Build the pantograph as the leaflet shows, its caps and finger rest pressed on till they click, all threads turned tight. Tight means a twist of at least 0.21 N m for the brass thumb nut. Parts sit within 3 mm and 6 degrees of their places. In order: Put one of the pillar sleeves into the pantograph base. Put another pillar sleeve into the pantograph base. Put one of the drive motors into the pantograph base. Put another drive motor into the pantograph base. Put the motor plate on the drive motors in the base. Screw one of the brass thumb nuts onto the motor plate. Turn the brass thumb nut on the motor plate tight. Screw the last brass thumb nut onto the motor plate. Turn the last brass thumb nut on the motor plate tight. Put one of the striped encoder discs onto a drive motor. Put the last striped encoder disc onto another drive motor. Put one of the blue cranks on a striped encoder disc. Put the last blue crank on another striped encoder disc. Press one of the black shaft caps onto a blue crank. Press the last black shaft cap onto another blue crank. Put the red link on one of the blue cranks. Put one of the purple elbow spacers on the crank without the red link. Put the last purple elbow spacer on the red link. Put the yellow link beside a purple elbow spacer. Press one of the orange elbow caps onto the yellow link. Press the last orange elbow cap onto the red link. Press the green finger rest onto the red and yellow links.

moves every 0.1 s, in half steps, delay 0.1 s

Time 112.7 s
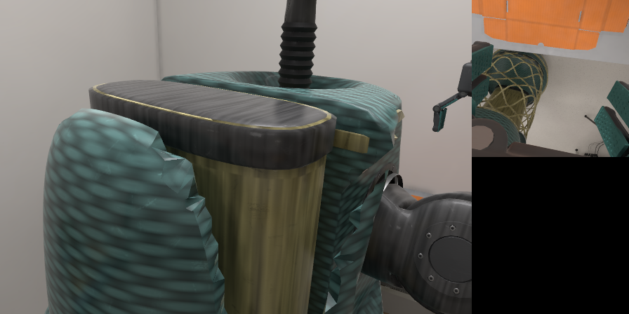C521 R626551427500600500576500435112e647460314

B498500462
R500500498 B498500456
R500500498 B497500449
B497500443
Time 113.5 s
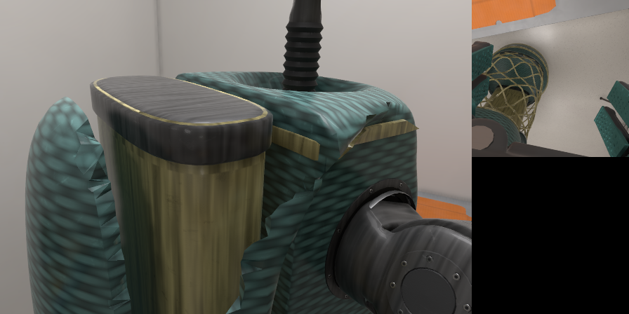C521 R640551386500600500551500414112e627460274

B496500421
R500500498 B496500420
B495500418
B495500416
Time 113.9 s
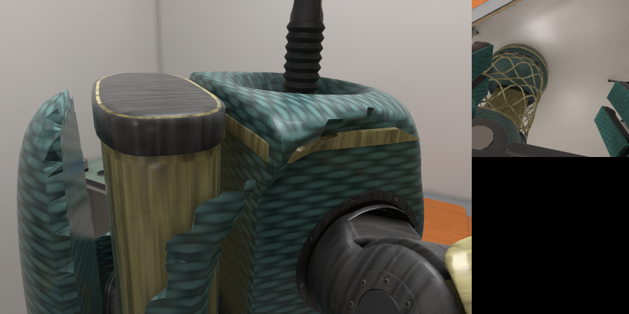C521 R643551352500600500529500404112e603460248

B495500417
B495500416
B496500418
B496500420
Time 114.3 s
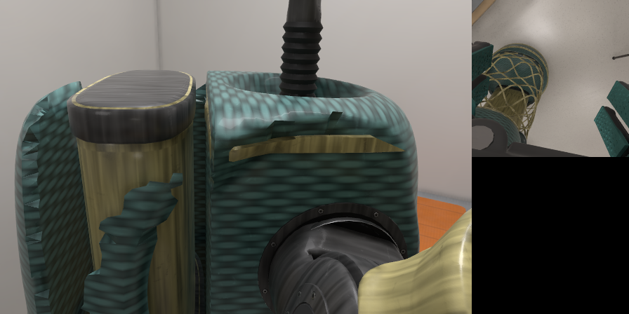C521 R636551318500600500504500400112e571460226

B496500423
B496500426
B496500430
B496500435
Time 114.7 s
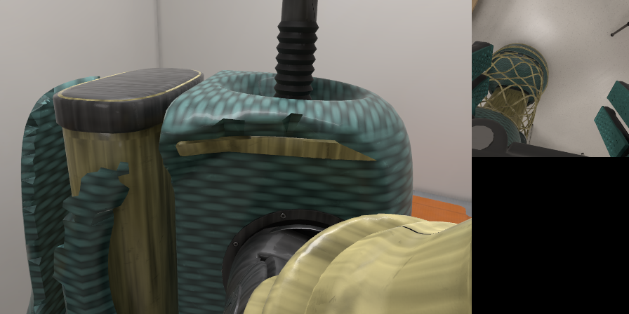C521 R623551289500600500481500402112e538460214

R501500504 B496500440
B497500445
B497500452
R502500502 B497500458
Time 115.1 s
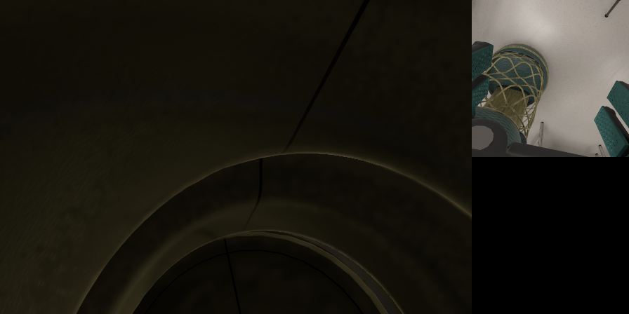C521 R610551271500600500466500406112e511460211

B498500466
B499500473
R502500502 B499500481
B499500488
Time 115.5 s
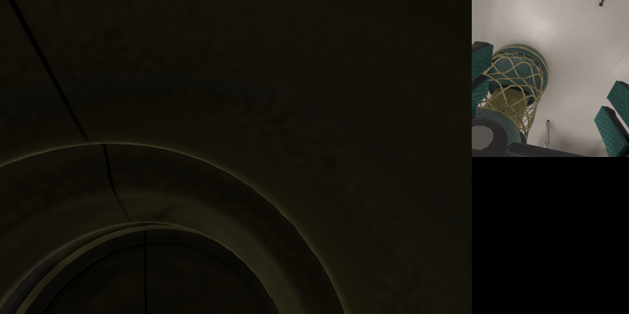C521 R599551259500600500455500411112e495460211

R503498503
B496500499
B489500500
B482500498
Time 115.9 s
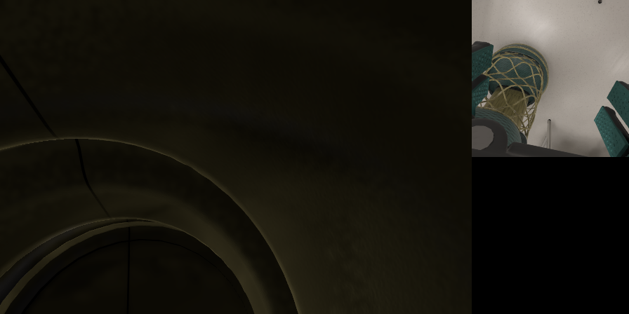C521 R597551259500600500454500411112e491460212

B475500496
B468500495
R498500502 B462500494
B455500493
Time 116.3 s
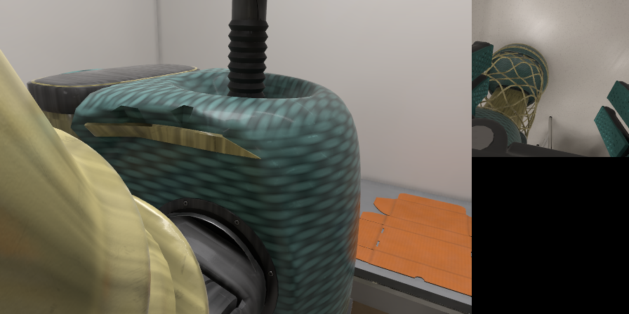C521 R586551264500600500453500412112e481460216

B450501492
B445501492
B440500494
B436500493
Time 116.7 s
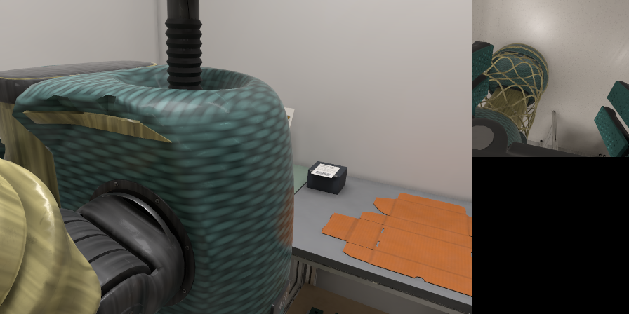C521 R563551272500600500451500413112e459460227

B433501490
B430501490
B429501492
B427501492
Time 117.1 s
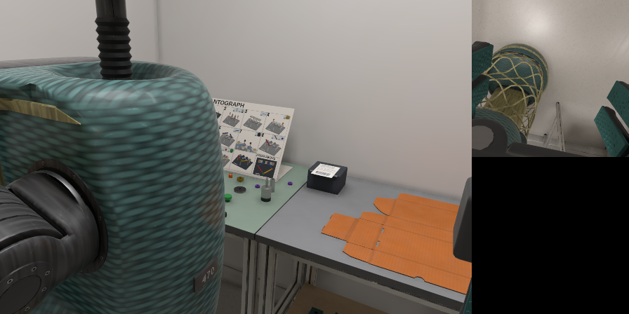C521 R538551282500600500449500414112e431460241

B427501492
B428500492
B430500492
B432501491
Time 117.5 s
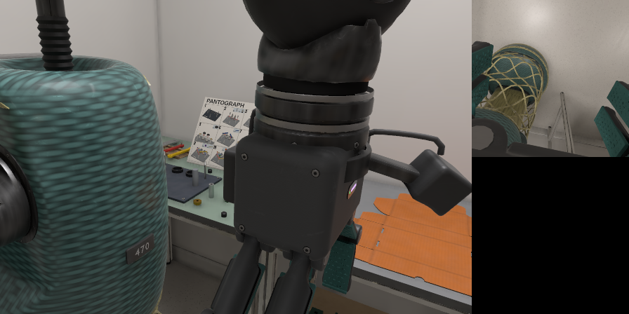C521 R505550298500600500447500415112e400460258

B434501491
B438500493
B443500494
B447500493
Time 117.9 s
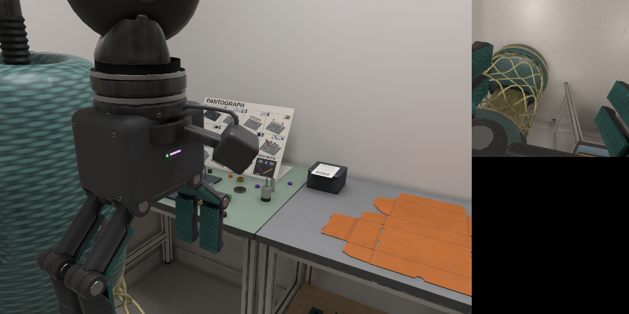C521 R479550311500600500445500417112e372460274

B452500493
B458500494
B464500495
B471500496
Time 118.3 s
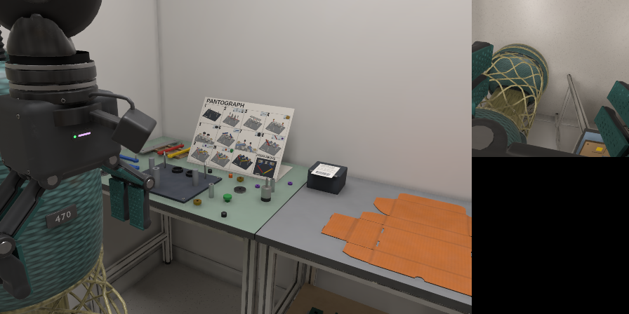C521 R462550320500600500443500418112e352460286

B478500496
B485500498
B492500499
B498500502
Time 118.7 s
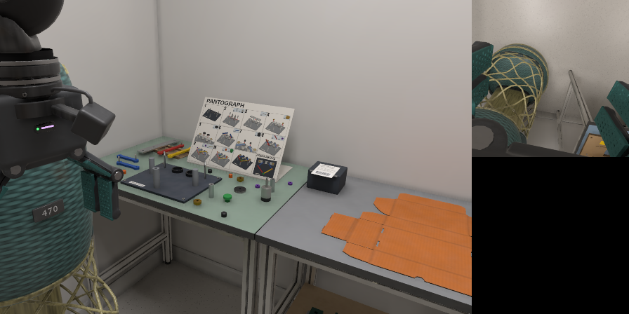C521 R453550325500600500442500418112e342460292

B500500507
B501500513
B501500520
B500500526
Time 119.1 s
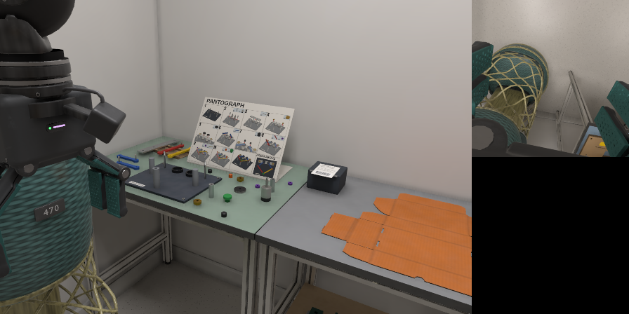C521 R454551326500600500444500417112e344460292

R502500502 B499500532
R500500502500498500500 B499500537
B500500542
R502500502 B500500548
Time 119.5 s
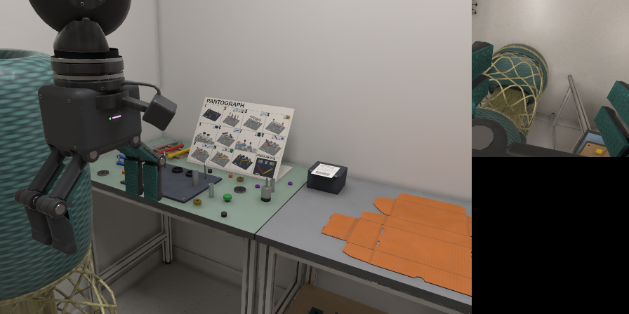C521 R464551335500600500452500412112e357460290

B499500553
B499500558
B499500563
B499500566
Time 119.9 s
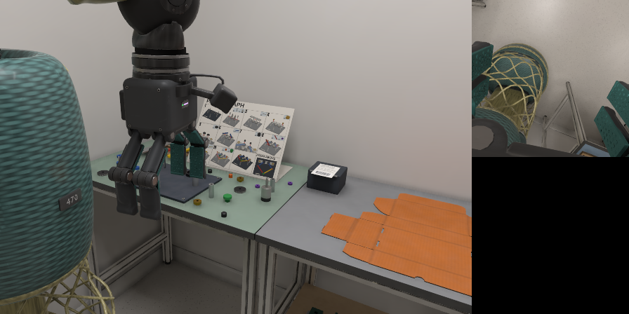C521 R480551354500600500469500405112e380460290

B499500570
B499500574
R501498504 B498500577
B498500578
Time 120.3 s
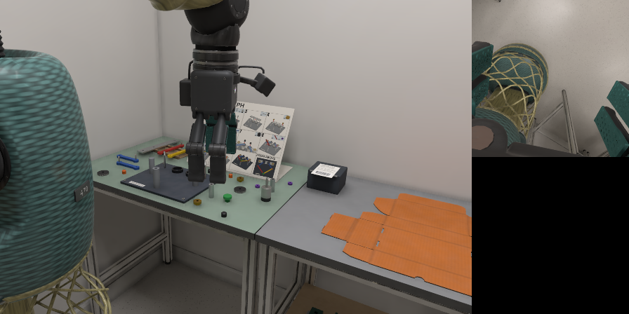C521 R494551380500600500491500400112e409460296

B499500581
B499500583
B499500584
B498500586
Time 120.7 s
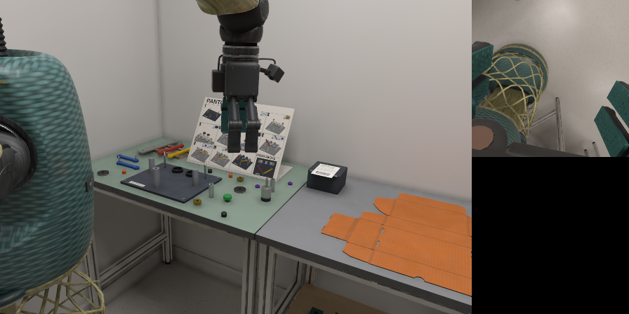C521 R502551412500600500515500401112e440460310

B498500586
B499500584
B499500584
B498500583
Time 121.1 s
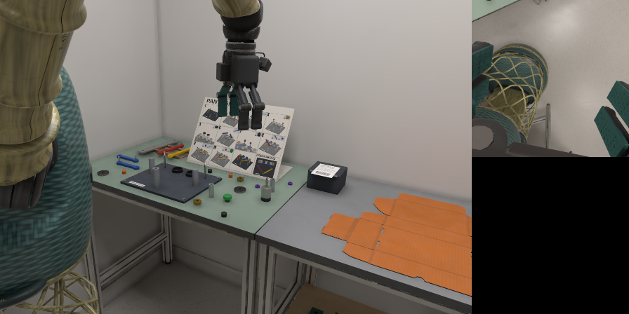C521 R503550443500600500537500407112e468460333

B498500582
B499500579
B499500577
B499500575
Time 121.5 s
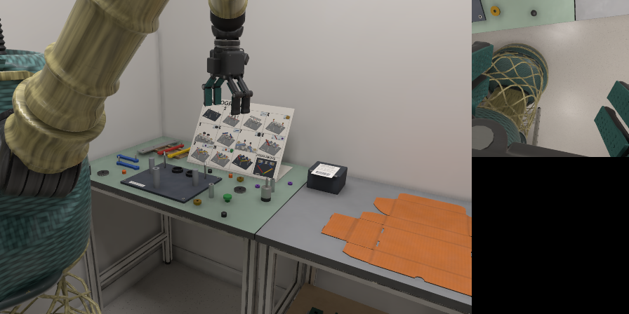C521 R494550480500600500561500421112e489460361

B499500571
B499500567
B499500564
B499500559
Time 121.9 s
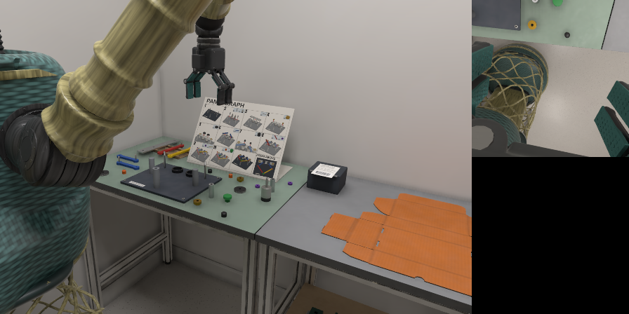C521 R482551503500600500575500434112e501460389

R500500498 B499500553
R500500498 B499500549
B499500544
B499500538
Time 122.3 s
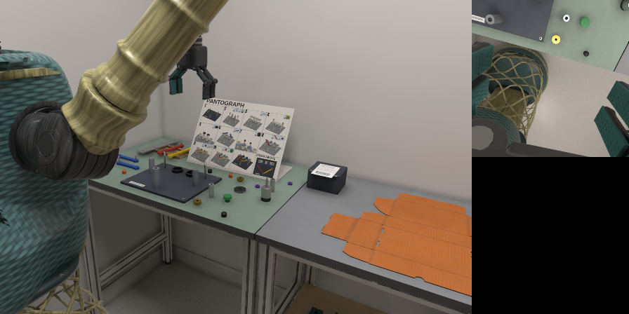C521 R469551521500600500585500447112e507460411

B499500532
B499500526
B500500521
R500500498 B500500514
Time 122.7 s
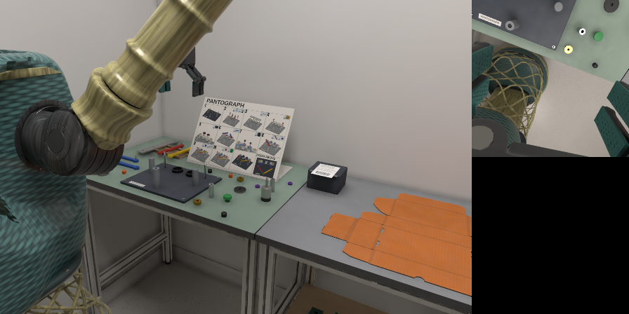C521 R459551530500600500590500456112e508460425

R502500498 B500500507
hold
hold
hold
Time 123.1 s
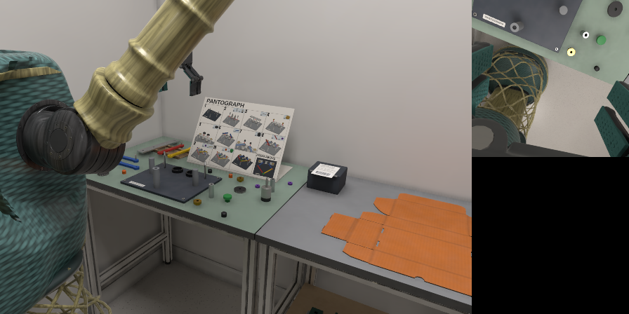C521 R456551532500600500591500458112e508460429

hold
hold
R506514499e522520505
R514536499500500500460e544540513
R531566499500500500460e546546514
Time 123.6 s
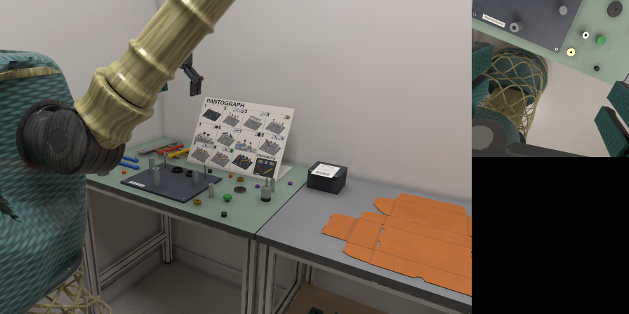C521 R457552532500600500591500458112e510461429

R543590499500500500460e538540514
R544604496500500500460e536540514
R546610496500500500460e535540519
R551612497e535540519
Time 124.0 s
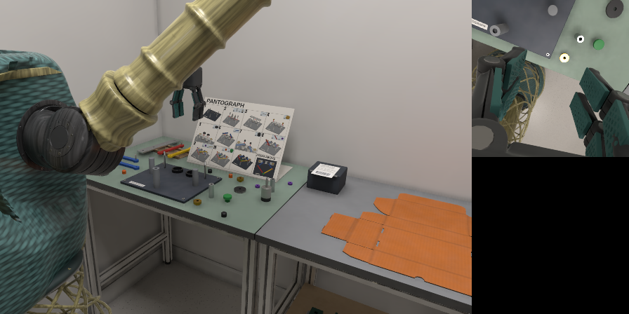C521 R464567532500600500591500458062e519471433

R551612497e533542521
R546612496e530542524
R546612496502500498500e529542526
R540608497e525542531
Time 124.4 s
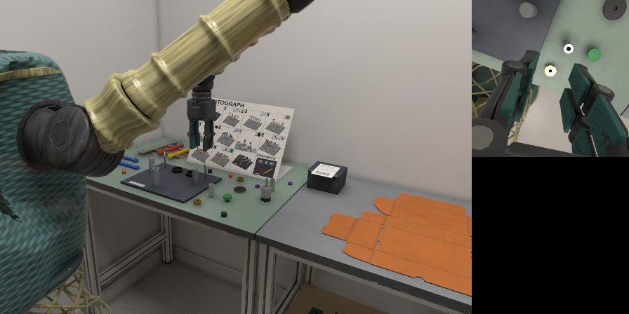C521 R476595531500600499591500458036e526480438

R534602496e522538534
R520578498e513528532
R506548501
R500522500
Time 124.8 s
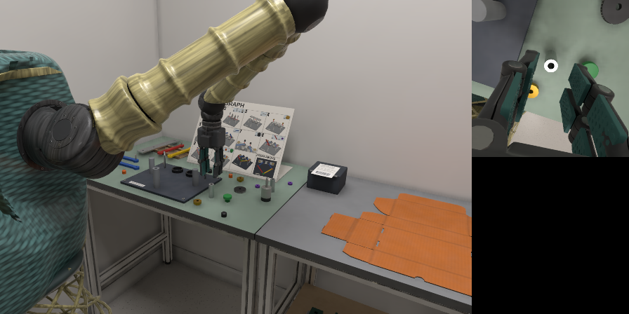C521 R483616530500600500591500458036e531489445

hold
hold
hold
hold
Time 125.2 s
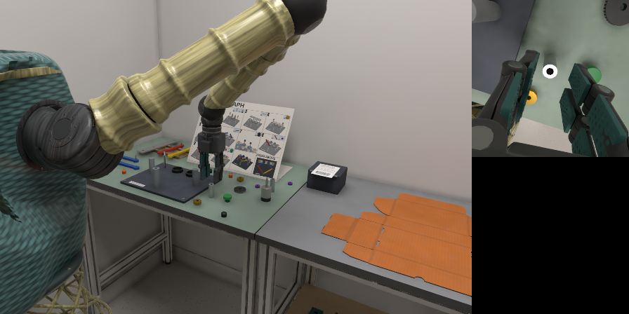C521 R484619530501600500591499458036e531489447

hold
R498498502
hold
hold
hold
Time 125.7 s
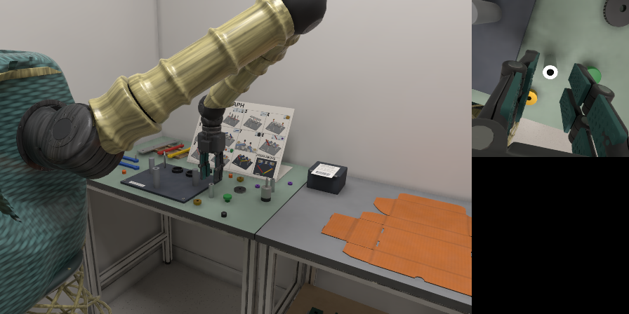C521 R483619531501600500591499458036e531489447

R498508498
R498520498
R500538500
R500548500e506522527
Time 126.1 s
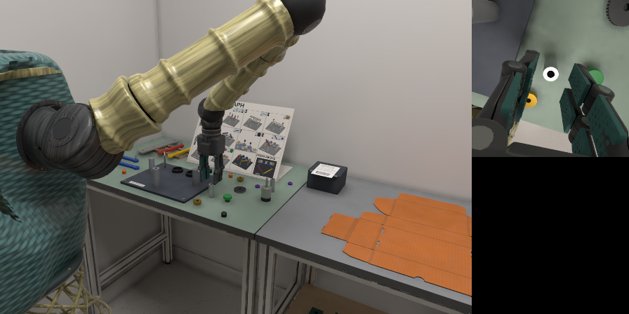C521 R483622531501600500591499459036e531489449

R500540500
R498526500
R498512500
hold
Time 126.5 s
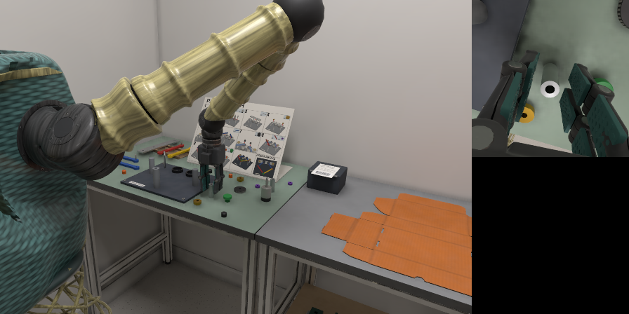C521 R484630531501600500591499458036e532493454

hold
R500498500500500500464
hold
hold
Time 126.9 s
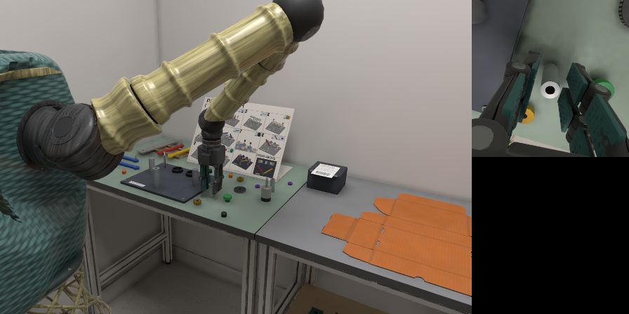C521 R483630531501600500591499458031e532493454

hold
hold
hold
R498482500
R497462505
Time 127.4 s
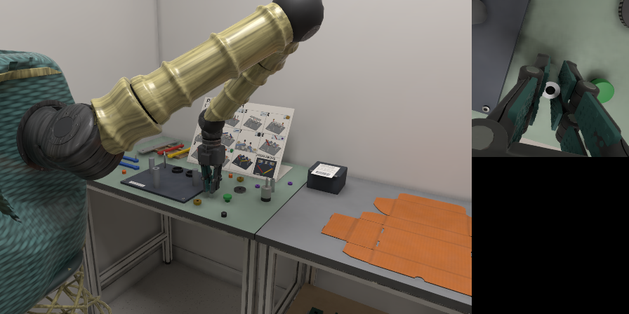C521 R483630531501600500591499458013e532493454

R492436528e491478488
R486418556e484474504
R483418580e474472529
R478424595e468474548
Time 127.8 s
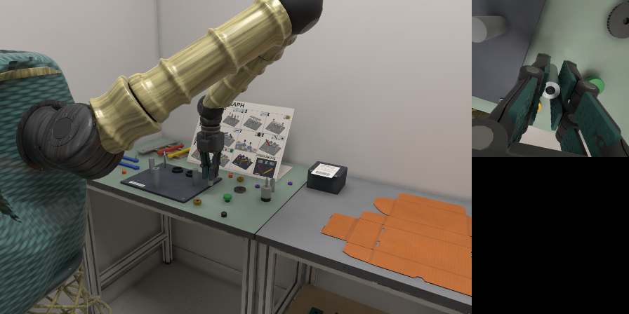C521 R482617537501600500591499458013e529488452

R476432602e464480559
R477446599e467486563
R481474580e474496557
R486500556e483502545
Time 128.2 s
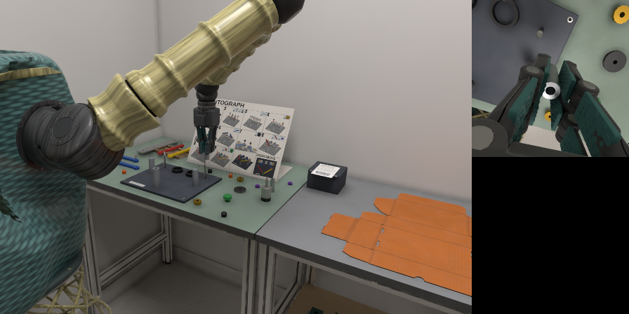C521 R477603557501600499591499458013e522484464

R494522528e493510530
R498530509e500510518
R500522500
hold
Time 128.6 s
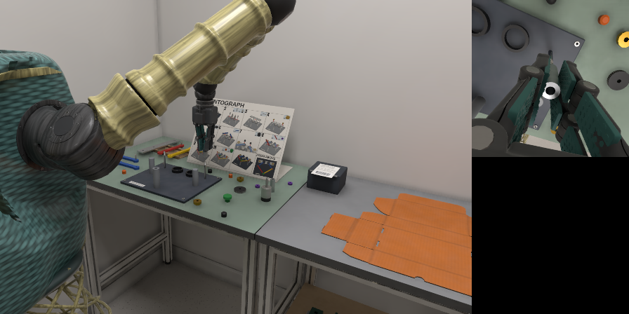C521 R475606565500600500591499458013e519485473

hold
R500498498
hold
hold
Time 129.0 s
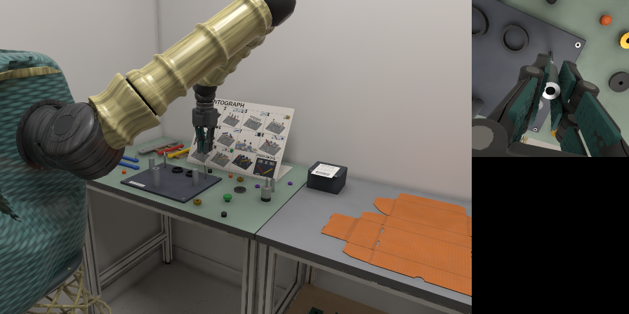C521 R475607565501600500591499458013e519486473

R500502500
R498506500
R498508500
R500510500
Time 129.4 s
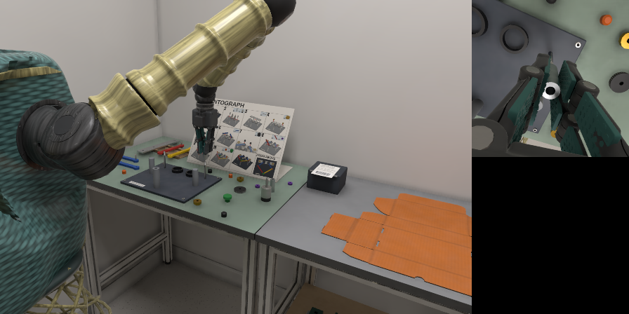C521 R475608565501600500591499458013e519486473

R500510500
R500510498
R500510498
R500512500
